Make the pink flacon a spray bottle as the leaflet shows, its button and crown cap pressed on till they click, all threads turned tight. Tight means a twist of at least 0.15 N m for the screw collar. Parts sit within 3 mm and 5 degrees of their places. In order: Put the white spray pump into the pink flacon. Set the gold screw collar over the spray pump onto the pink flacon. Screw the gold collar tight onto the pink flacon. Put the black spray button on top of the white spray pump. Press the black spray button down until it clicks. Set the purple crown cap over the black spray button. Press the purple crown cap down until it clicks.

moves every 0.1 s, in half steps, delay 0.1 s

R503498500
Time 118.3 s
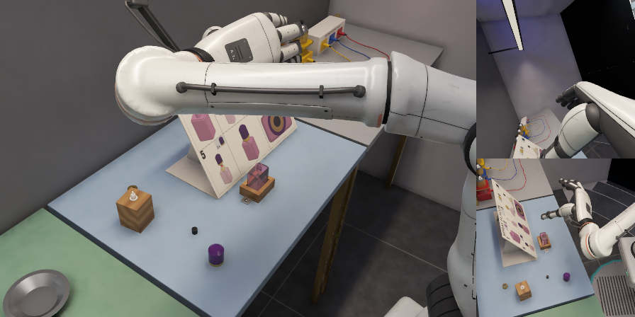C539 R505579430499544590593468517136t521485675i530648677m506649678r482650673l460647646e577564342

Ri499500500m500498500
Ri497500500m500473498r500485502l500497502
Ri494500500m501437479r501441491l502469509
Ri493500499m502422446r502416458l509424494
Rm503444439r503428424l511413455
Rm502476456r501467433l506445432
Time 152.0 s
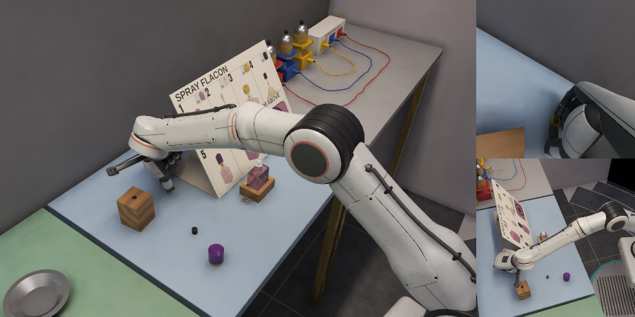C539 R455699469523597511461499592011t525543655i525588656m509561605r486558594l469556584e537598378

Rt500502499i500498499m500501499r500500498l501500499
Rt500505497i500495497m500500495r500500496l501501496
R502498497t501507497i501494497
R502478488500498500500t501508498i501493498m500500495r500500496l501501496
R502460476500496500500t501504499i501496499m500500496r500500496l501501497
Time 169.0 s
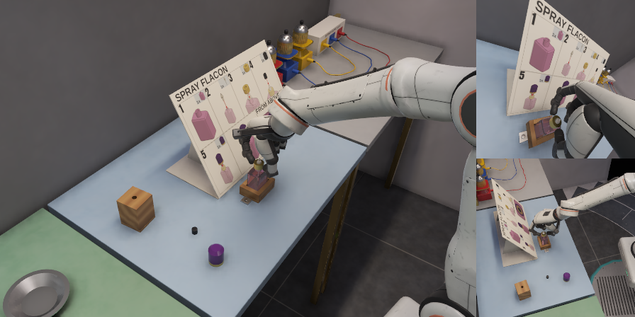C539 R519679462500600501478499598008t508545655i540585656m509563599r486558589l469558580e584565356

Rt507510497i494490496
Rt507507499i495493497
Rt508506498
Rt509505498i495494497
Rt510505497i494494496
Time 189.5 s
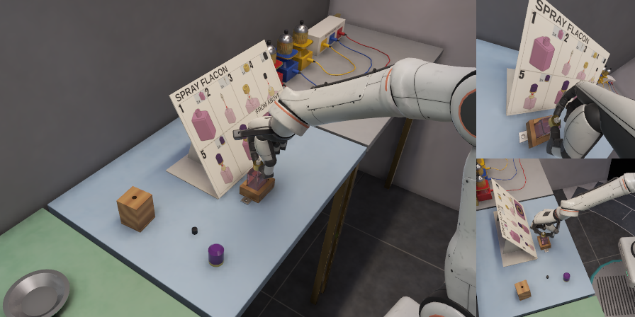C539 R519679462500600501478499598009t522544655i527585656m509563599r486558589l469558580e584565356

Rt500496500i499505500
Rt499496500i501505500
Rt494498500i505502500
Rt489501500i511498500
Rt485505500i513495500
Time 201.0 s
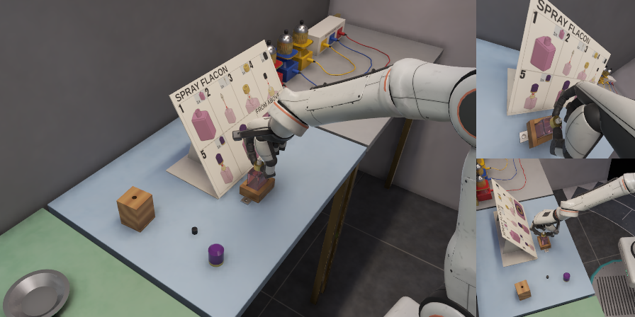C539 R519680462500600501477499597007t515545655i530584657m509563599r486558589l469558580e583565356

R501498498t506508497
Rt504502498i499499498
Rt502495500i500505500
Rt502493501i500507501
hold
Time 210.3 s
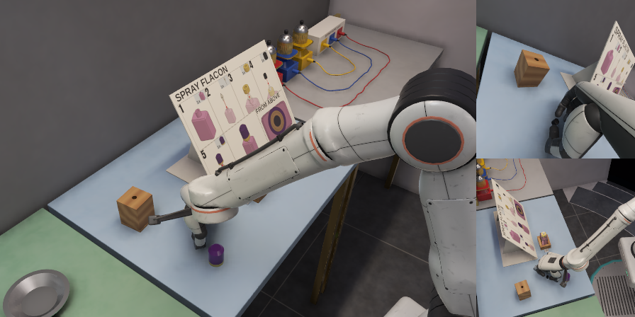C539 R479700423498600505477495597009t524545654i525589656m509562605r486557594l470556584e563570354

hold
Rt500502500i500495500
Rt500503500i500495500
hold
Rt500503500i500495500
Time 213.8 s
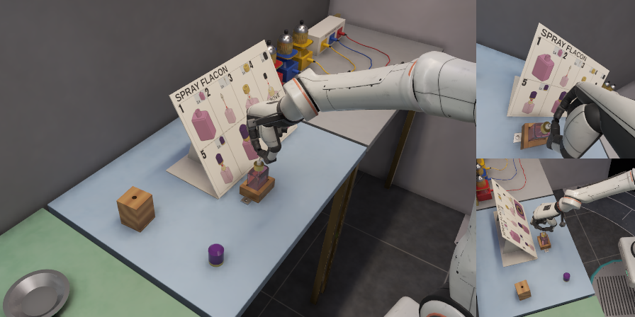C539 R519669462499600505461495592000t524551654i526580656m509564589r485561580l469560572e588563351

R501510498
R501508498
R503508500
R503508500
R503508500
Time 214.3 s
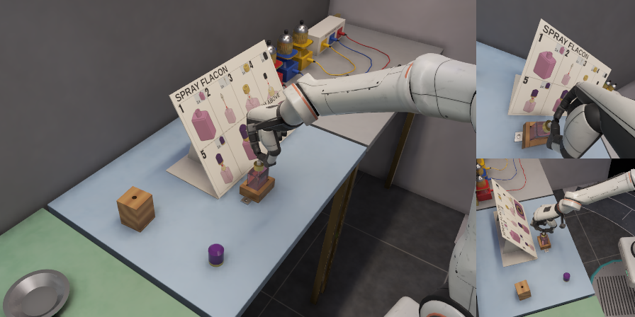C539 R519671462499600505461495592000t524551654i526580656m509564589r485561580l469560572e588563352

R501506498
R501498498
hold
hold
hold
hold
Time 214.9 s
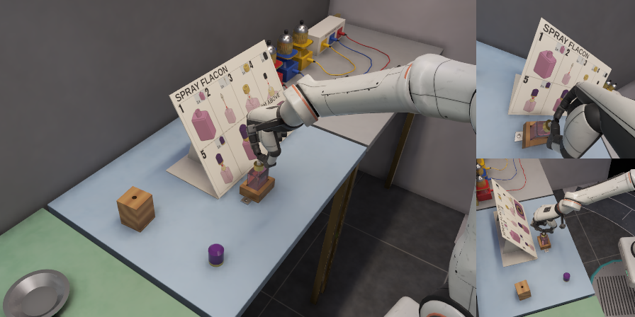C539 R519672462499600505461495592000t524551654i526580656m509564589r485561580l469560572e587564352

hold
R501498498
R501496498
hold
R500498497
R500500497
R501502498
hold
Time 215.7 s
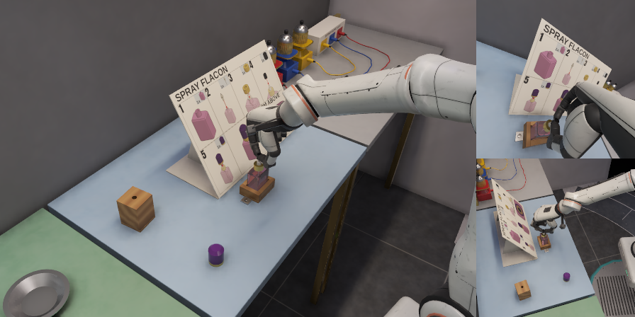C539 R519671462499600505461495592000t524551654i526580656m509564589r485561580l469560572e588563352

hold
R501506498t504516492i503485492
R502512497t504517491i503484491
R502516497
R502520497
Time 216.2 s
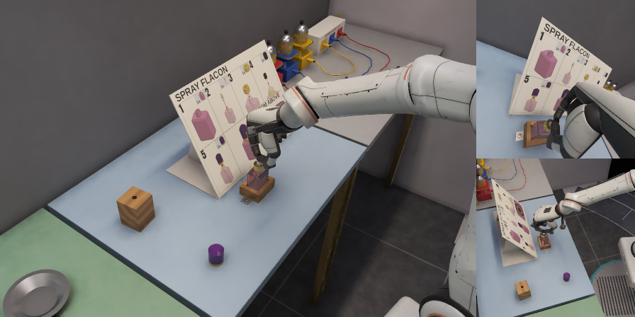C539 R519672462498600506461494592000t524551653i526580656m509564589r485561580l469560572e587563352

R504524495
R504526495
hold
Rt502516494i503483492
R502506497
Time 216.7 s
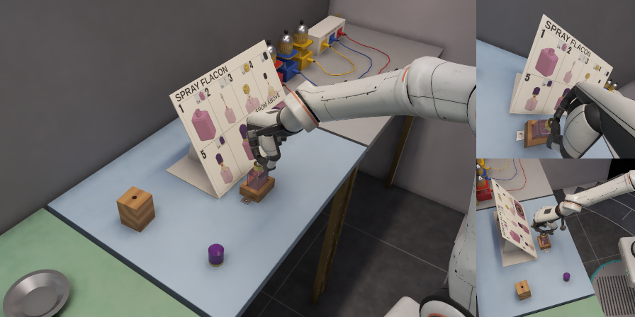C539 R519674462498600506461494592000t524552652i526580655m509564589r485561580l469560572e587564353

R501496498
R501496498
hold
hold
R501498498t502509497i502491496
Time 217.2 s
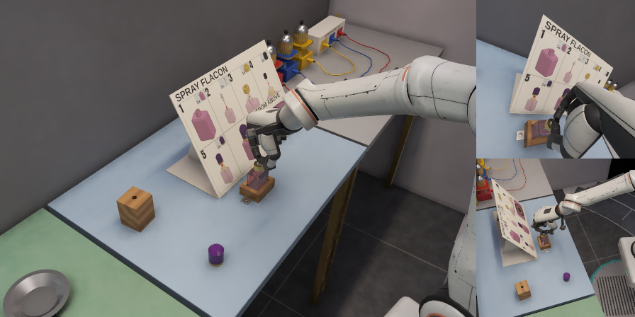C539 R519674462499600505461495592000t524551653i526580656m509564589r485561580l469560572e587564352

Rt500500499i500499500
Rt500499500i500501500
Rt500498500i499501500
Ri500502499
R503494500t501498500i500502500
R503474500t501497500i500502500
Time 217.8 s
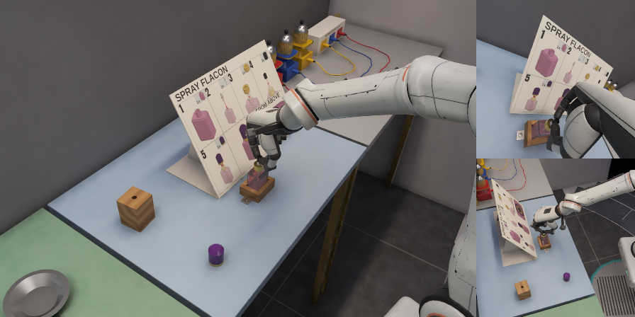C539 R519674462499600505461495592003t523549653i526582656m509564589r485561580l469560572e587564352

R500452500t500498500i500502500
R500444500t499500500m500499502r500499501l500499501
R501452498t500501501i500502500m500499508r501496504l500497504
R501472498t500500501i499502500m500497510r501497509l501495506
Rt501500501m500498511r501498509l500498505
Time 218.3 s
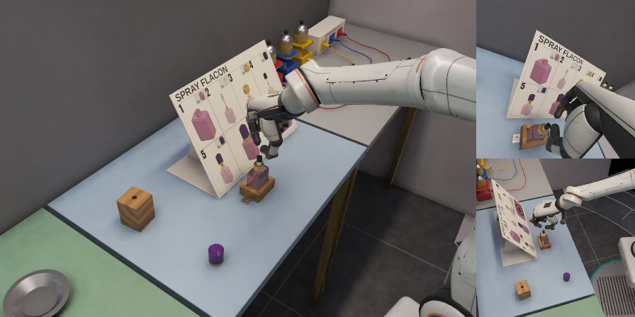C539 R519662462498600505461494592006t524547654i526585656m509563594r486558582l468558575e590563349

Rm500500503r500500504l501500503
Rm500500503r500500503l501500502
R503498500t500503500i500498500m500501505r499500505l502499506
Rt500505500i501496500
Ri501496500
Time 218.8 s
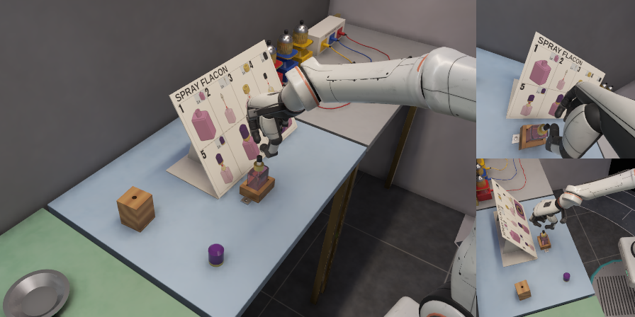C539 R519662462499600505461495592004t524549655i525586656m509561603r486557592l470555582e590563348

Rt500503500i500495500
Rt500503500i500495500
hold
Rt500503500i501495500
Rt500503500i501495500
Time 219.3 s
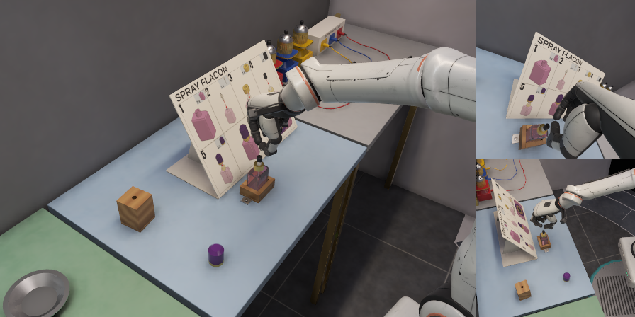C539 R519662462499600505461495592000t524554655i526580657m509562605r486557594l470555584e590563348

Rt500504500i501495500
Rt500504500
R501500498t500500499i500499500
R501512498t500502499i500497499m500500498r500500498l500501498
R504526498m500500495r500500496l500501497
R504532498t501506498i501494497r500500496l500500497
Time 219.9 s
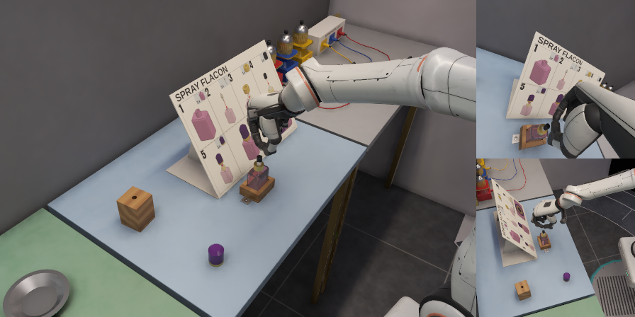C539 R519663462499600505461495592000t524556655i527575657m509562605r486557594l470555584e590563348

R504530498t500502499i500498499m500500495r500500496l501501496
R504528498i500498499m500500496r500500496
R505524497m500500496r500501496l501501497
R504518495
R504522495t502510496i502492496
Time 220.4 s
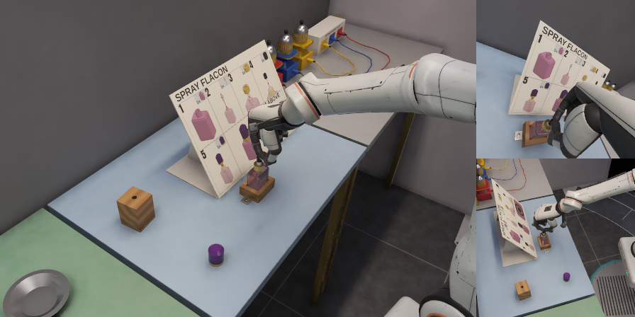C539 R520670461498600505461494592000t524557654i527573656m509562597r486557587l470557578e588563351

R505526494t503518491i503485491r500501498l500500499
R505530494t504521489i504481489m500501497r500501497l500501498
R505530494m500500496r500501496l500501497
R505526494m500500496r500501496l500501497
R505518497m500501496l500501497
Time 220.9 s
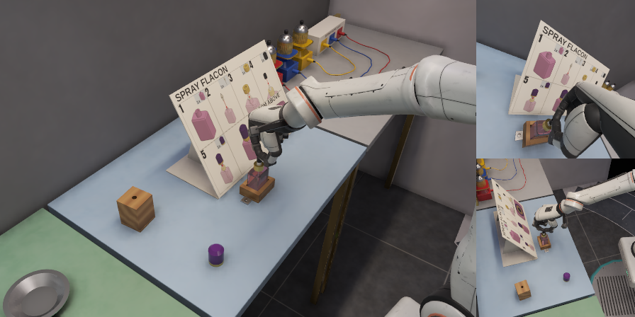C539 R520671461497600507461493592000t524558652i527573653m509563594r486559584l469558576e588563351

R505508497t504520490r500501497l500501498
R504496498m500501498r499502498
R500484500
R499472502
R498462503m500500499r500501499
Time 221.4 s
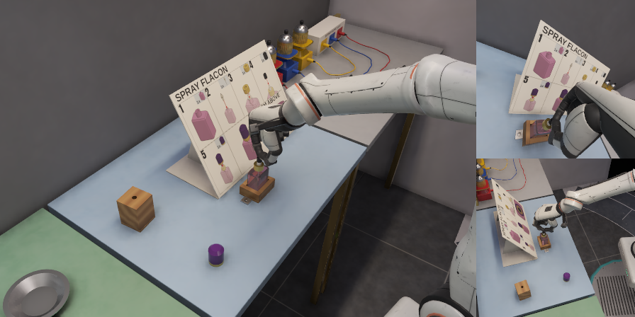C539 R520670461498600505461495592000t524558654i527572655m510564590r486560580l469559573e589563350

R498464503
R497472500
R498482499
hold
Rt504518490i504484490m500501499r500501498l500501499
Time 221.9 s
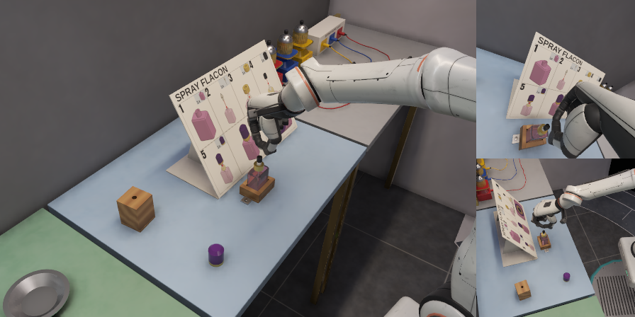C539 R519662461499600505461495592000t524558654i527572655m510564589r486561580l469559573e590563348

Rt503513492i503488493m500501496r500501497l500501497
Rt502508495i502493496r500501497
Rt501503497i501498498m500501496r500501497l500501498
Rt501502499i500501502l499501499
Rt501490511i497517515m500499502r500500499
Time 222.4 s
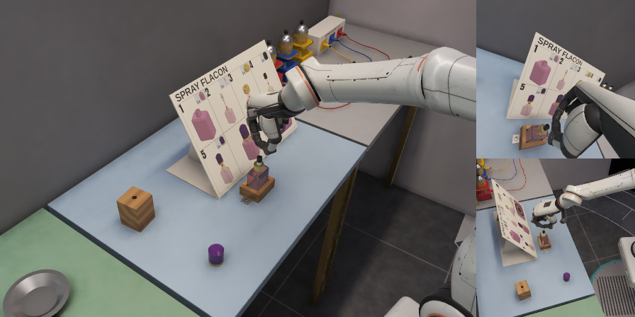C539 R519662461499600505461495592000t524557653i528573655m510565584r486562576l468561569e590563348

Rt493463523i494547525m499498507r500498504l500499502
Rt497436522i495568518m499498512r500496511l501498503
Rt497442510i498558503m500496513l503495511
Rt501466500m500499514r500498513l502497509
Rt501484496m500500510l501498506
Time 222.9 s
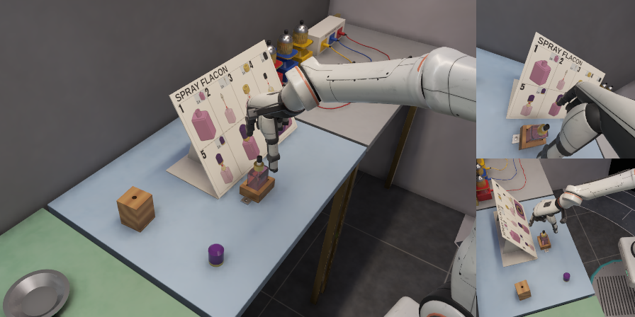C539 R519662461499600505461495592089t521492677i522644678m509561598r486558586l469557576e590563348

Rt501493498i500505498r500499506l500500502
Rm500500502l500500502
Rt500499500i500504499
Rl501500502
Rl501500502
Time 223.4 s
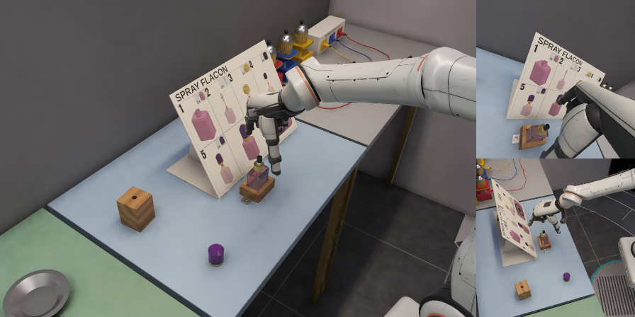C539 R519662461499600505461495592100t521483675i522647677m509562606r486557594l469556581e590563348

R502494501t500505502i499495502l501499503
R502476501t500510502i499489502
R502460497498498503500t500513502i499489502
R500458487493494509500t500512501i500490500
R494474475489490514500t500508500i500496498
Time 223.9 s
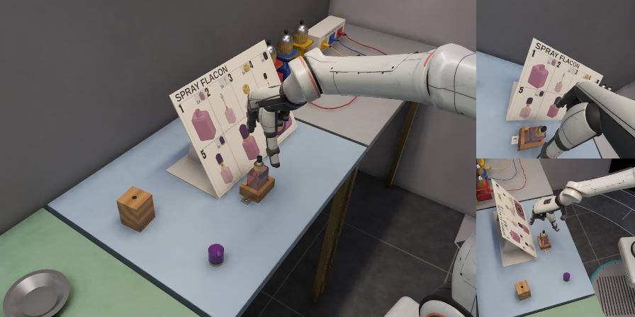C539 R519656461497600504460495592082t521494677i521633680m509562606r486557594l470555584e591563347

R487498462485488516500
R485518452482486519500i500496499
R484528446481486521500t500501498i500490500
R485530445481486523500t500508499i500489500
R482532442481484523500t500511500i500489500
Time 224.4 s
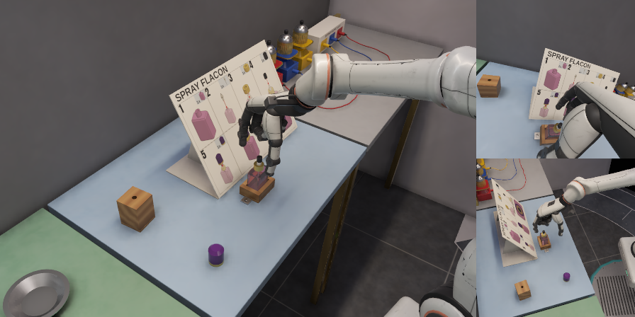C539 R514659449482598488450501586070t521501677i521624678m509562606r486557594l470555584e593562344

R481534441478484524500t500511500i500489500
R480538435477482525500t500512500i500489500
R480540435477482525500t500511500i500490500
R478540434476482527500t500510500
R478540434476484527500t500510500
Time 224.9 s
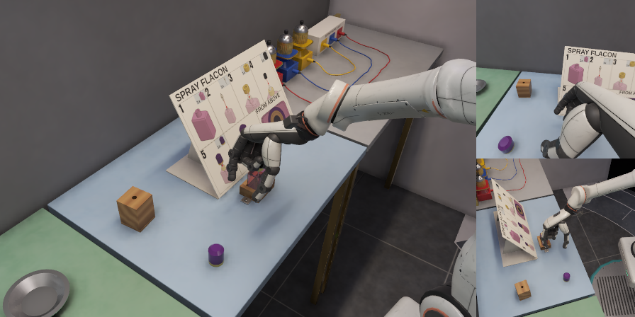C539 R508668431465588467436503576044t521520677i521607678m509562606r486557594l470555584e592562347

R478542434476484527500t500504500i500492499m500500499r500501499l500500499
R478542434476482527500t500499500i500499500m499500500r500501500l500500501
R479546437477482525500t500502500m500500501
R482548445478484524500m500500501l500500501
R489546466482488519500
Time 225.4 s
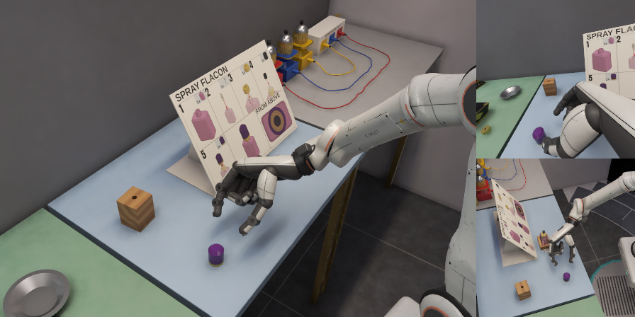C539 R501679413454569445423500564037t521525677i522605678m509562606r486558594l470555585e587565360

R497538485486492514500
R501522496
hold
hold
hold
hold
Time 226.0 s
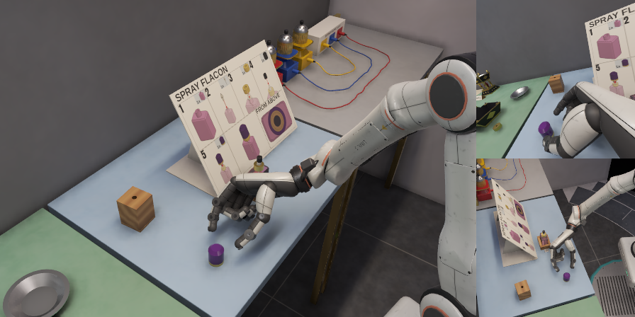C539 R500685410451561437420499560034t521528677i521605678m509562606r486558594l469555585e583570372

hold
R501500496
hold
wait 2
R490506484500498500500
R478512470
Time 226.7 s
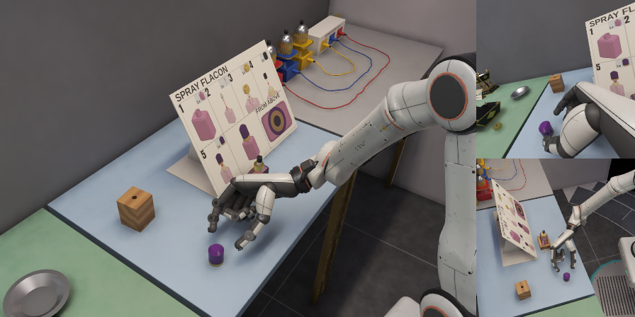C539 R500685409451561437420499560034t521528677i521605678m509562606r486558594l469555585e583570372

R475520467
R481522472
R489520481
R496514492
hold
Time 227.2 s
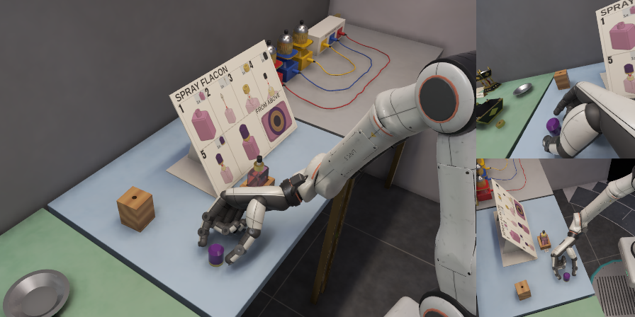C539 R494690403452561436420499559034t521528677i521605678m509562606r486558594l469555585e579571373

hold
hold
R501500498
Rt500503500i500496500
Rt500505500i500494500
Rt500505500
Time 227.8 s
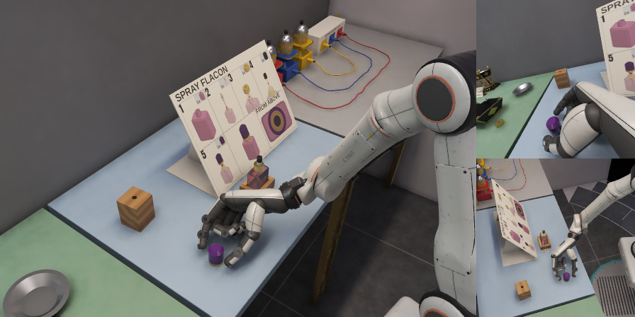C539 R494691402452561437420499560032t521529677i522603678m509562606r486558594l469555585e579571374

Rt500505500i500494500
Rt500504500i500494500
Rt500504500i500494500
Rt500504500i500494500
Rt500505500i500494500
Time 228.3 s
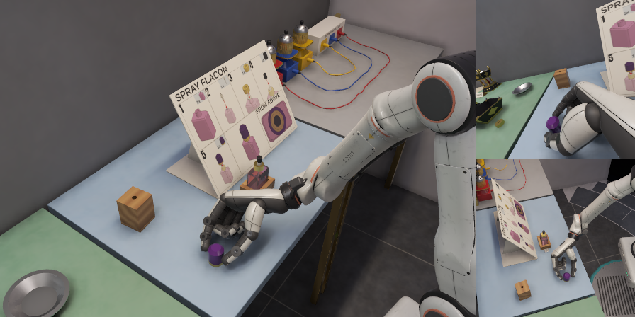C539 R494691402452561437420499560021t522536677i522595678m509561606r486558594l469555585e579571374

Rt500505500i500494500
Rt500505500i500493500
Rt500504499i500495498m500500499l501500499
Rt500509497i501490496m500500496r499500497l501501497
Rt501516496i502485495m500499495r499500496l501501496
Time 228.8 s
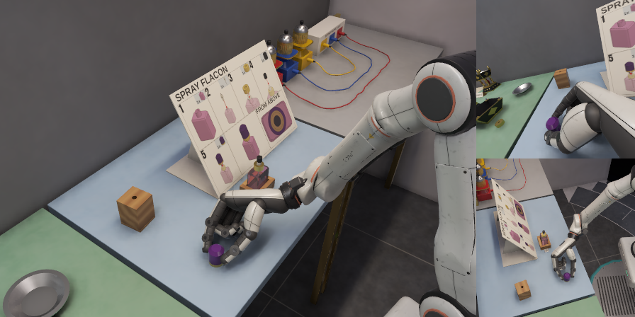C539 R494691402452561437420499560016t522538677i522589679m509562605r486558594l470555585e579571374

Rt501516496m500500495r500500496
R503494500t501516496m500500495r500500496l501501496
R503472500502502501500m500500495r500500496
R503448502506502502500m500500496r500501496l501501497
R510424516509506505500m500500496r500501496l500501497
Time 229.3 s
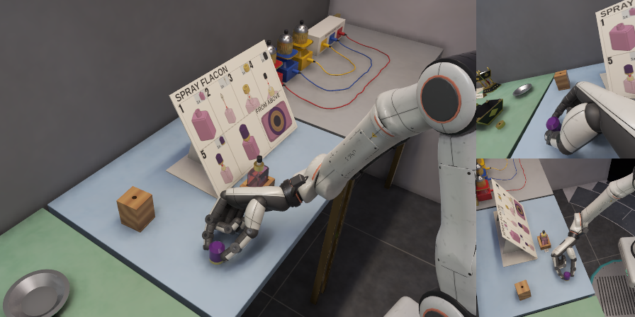C539 R494687403451561438420498560015t522539677i522589678m509562597r486558587l470557579e580570372

R518412535509512505500m500500496r500501496l500500497
R528422558508516503500m500500496r500501496l500501497
R534442573503520502500m500500496r500501496l500501497
R538460587500522500500
R539470592497522500500m500501497r499502498l500501498
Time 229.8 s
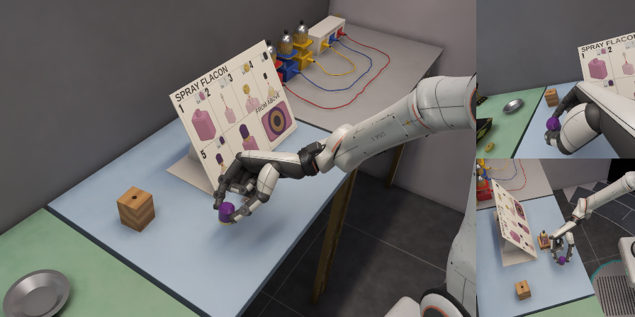C539 R500669417441563449430492571015t522539676i522589678m509562591r486559581l469559574e589565358

R539474595497522500500
R540476594498520499500
R539476592498520499500
R539476592498520499500
R540474594500520500500
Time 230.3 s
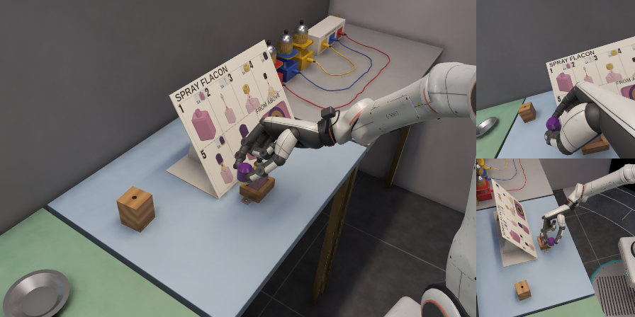C539 R510661443433562460445494583015t522539676i522589678m509563589r486560580l469560573e591565362

R539474592500518500500
R538476594499518502500
R535484587497518500500
R525504561496514499500
R514522534493508499500
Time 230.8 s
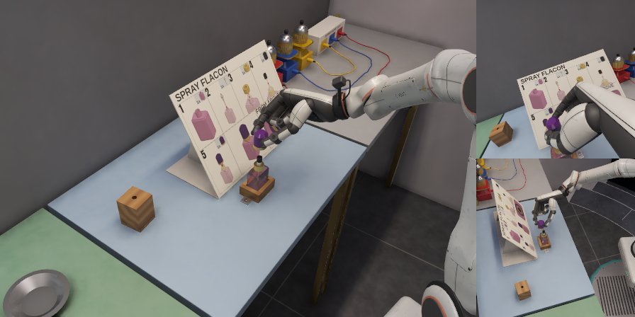C539 R520656467427561469458496591015t522539676i522589678m509563589r486560580l469560573e593568370

R504522514
R502508504
hold
hold
R496500476500502497500
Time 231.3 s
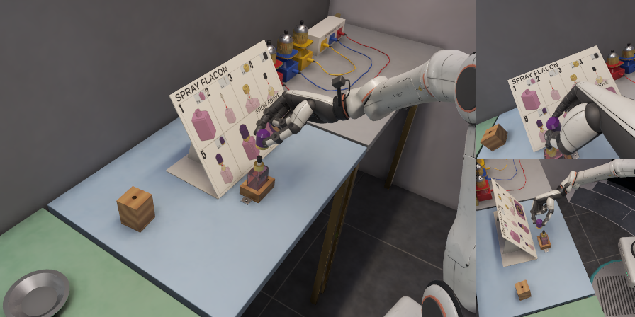C539 R522659470427560469460498592015t522539676i522589678m509563589r486560580l469560573e593570374

R491502457500500497500
R491512454
R493524464
R495532478
R499534492498498499500
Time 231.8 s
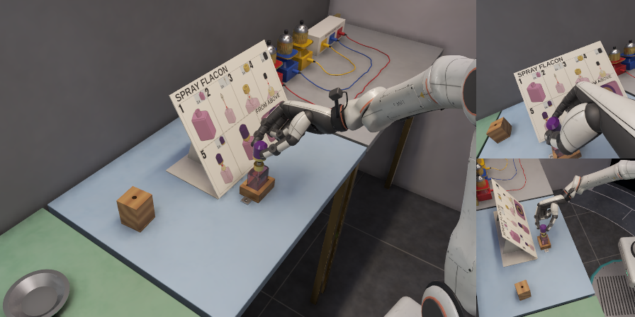C539 R519663462427561469461499592015t522539676i522589678m509563589r486560580l469560573e593568369

R501528498
R503518500
R503510500
hold
hold
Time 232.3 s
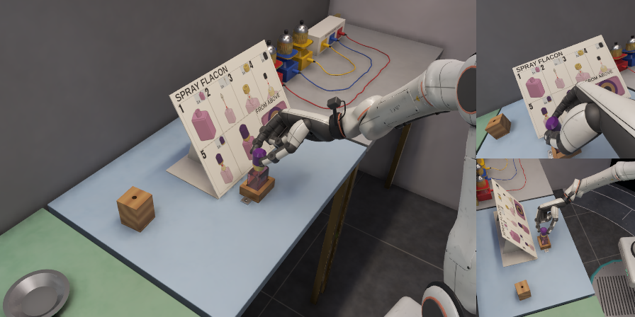C539 R519668461427561469460499592015t522539677i522588678m509563589r486560580l469560573e592569372

hold
Rt499515496m500501500r500501499
R501506498
R501504498
R503502500
hold
R503500500
R502500497
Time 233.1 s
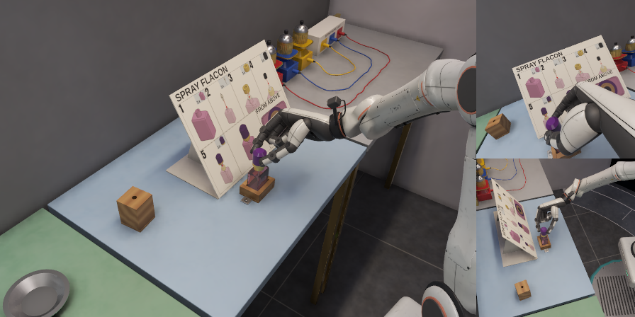C539 R519667461428561469460499592016t522539676i522588678m509564589r486561579l469560572e592569372

R501500496
R498498496
hold
R498498499
hold
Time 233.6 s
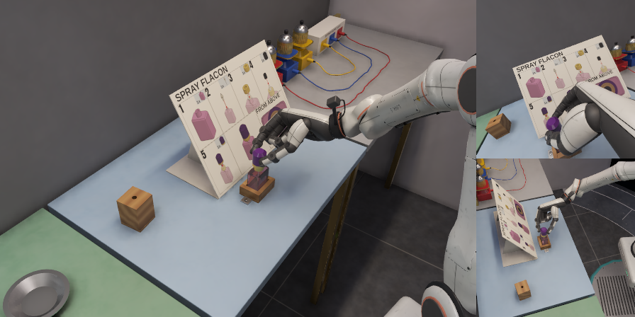C539 R519667461428562468460500592016t521539676i522588678m509564589r486561579l469560572e592569371

R500500500
R500502500
R500506500
hold
hold
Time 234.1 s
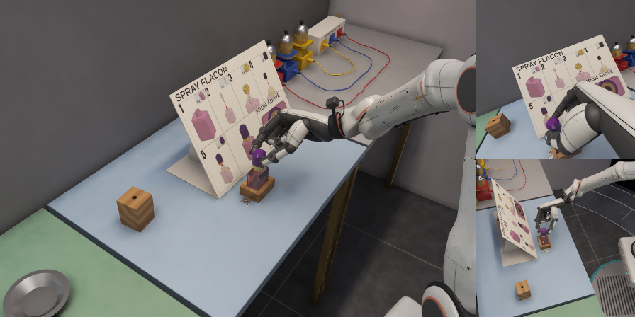C539 R519668461428562468460500591016t521539676i522589678m509564589r486561579l469560572e592569372

R500500497
R500502497
R501504498498502499500
R501506498497502498500
R500506497
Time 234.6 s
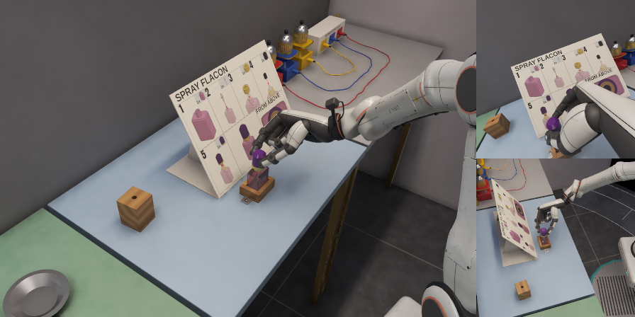C539 R519669461428562469461501592016t521539676i522589678m509564589r486561579l469560572e592569372

R500506497497500498500
R500508497
R500508497497500498500
R500506497497502498500
hold
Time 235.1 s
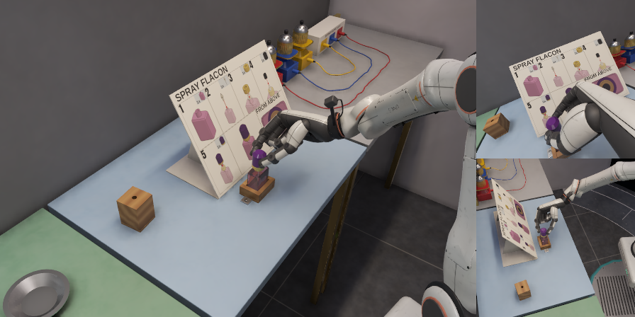C539 R519669462428562468461503592016t522539676i522588678m509564589r486561579l469560572e592569372

R499506494498500499500
R500506497497500500500
R501504498
R501502496
hold
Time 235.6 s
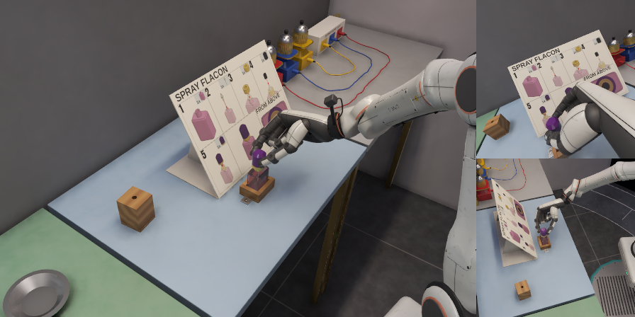C539 R519669462428561467462505592016t521539676i522588678m509564589r486561579l469560572e592569372

R499500494
hold
R497500498
R497500500
hold
R501504498
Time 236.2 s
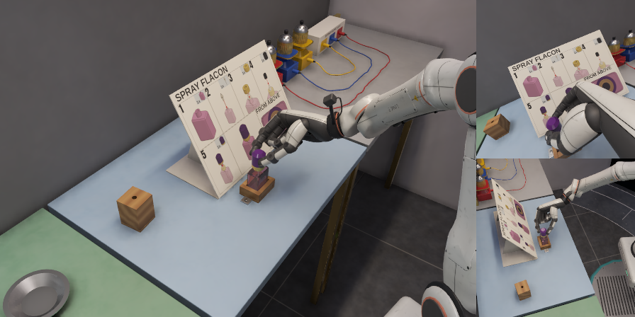C539 R519669462428561467462505592016t521539676i522588678m509564589r486561579l469560572e592569372

Rt502516496
R500504497
hold
R498502499
R500500500
R502502501
